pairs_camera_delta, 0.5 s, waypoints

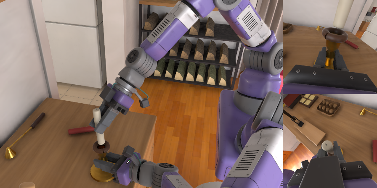R -127 93 803, -56 83 0, -53 -37 76, 24. L -127 209 879, -86 -11 49, 48 -50 72, 26. Camera 726, 2 -82 -57

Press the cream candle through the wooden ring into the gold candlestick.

R: position x=-2 y=+6 z=+2 rotation rx=+0.5 ry=+0.4 rz=+0.3 grip=-24 | L: rotation rx=-0.1 ry=+0.1 rz=-0.1 grip=-26
